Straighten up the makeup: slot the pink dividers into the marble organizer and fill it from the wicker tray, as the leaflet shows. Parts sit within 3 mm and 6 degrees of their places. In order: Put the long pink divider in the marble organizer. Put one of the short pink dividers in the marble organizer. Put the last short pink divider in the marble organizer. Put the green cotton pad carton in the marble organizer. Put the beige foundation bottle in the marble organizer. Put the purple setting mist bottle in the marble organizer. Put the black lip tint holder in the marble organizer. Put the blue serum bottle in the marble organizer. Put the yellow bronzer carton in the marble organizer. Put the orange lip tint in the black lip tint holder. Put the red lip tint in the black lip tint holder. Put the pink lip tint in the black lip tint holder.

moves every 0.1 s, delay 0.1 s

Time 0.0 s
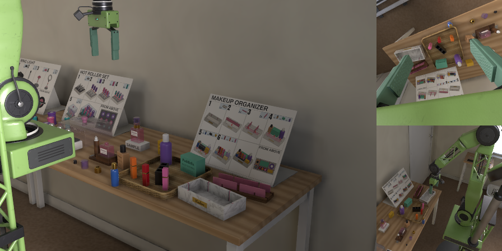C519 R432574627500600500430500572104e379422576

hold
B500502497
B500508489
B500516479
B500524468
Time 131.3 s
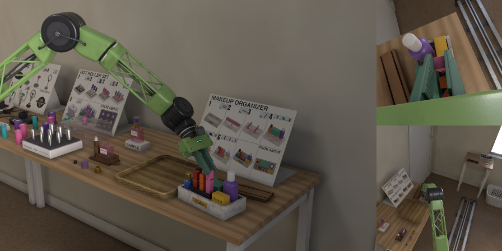C519 R521668596549570447427500432018e398555638

R500505500
R500506500
R500506500
R500505500
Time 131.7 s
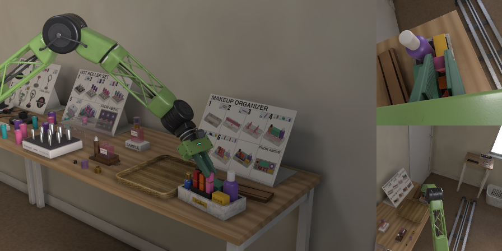C519 R521670596549570447427500432018e399556638

R500506500
R500506500
R500506500
R500505500
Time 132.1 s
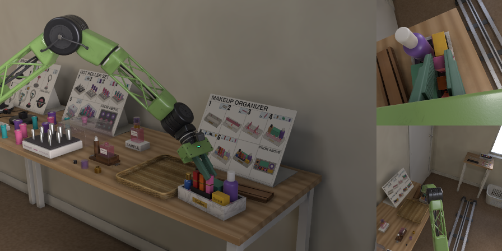C519 R521672596549570447427500432018e399557638

hold
hold
R500501500500500500510
hold
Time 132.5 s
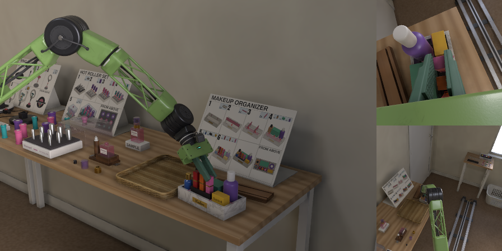C519 R521673596549570447427500432021e400558638

hold
hold
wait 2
R500493500
R499485500
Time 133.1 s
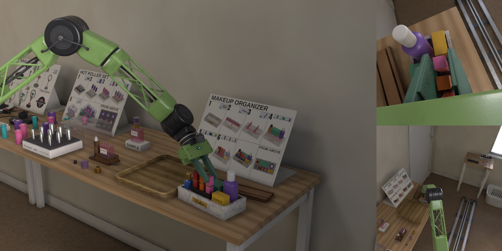C519 R521673596549570447427500432028e400558638

R498472502
R496462505
R491455510
R486458515500500500540
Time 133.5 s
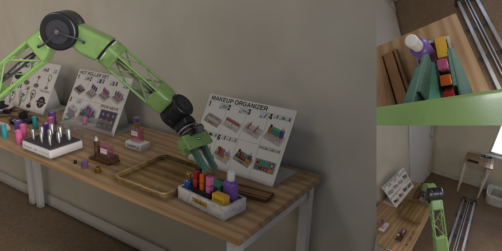C519 R520660597549569447427500432028e393549639

R484468518500500500540
R483479518500500500540
R487490514500500500540
R491495510500500500540
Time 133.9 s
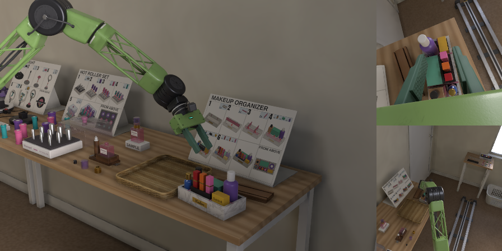C519 R513648605549569447427500432058e385540644

R496500505500500500539
hold
hold
hold
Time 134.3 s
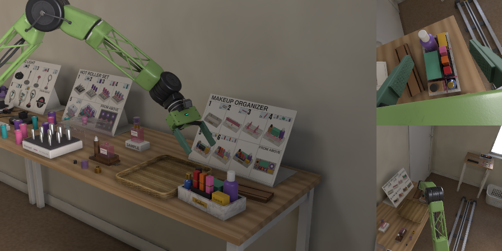C519 R511647607549569447427500432104e384539645

hold
hold
hold
hold
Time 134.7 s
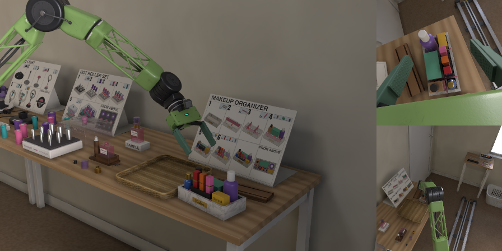C519 R511647607549569447427500432104e384539645

hold
hold
hold
hold
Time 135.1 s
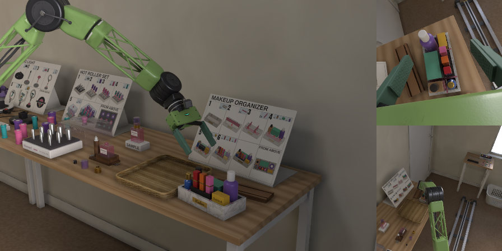C519 R511647607549569447427500432104e384539645

done
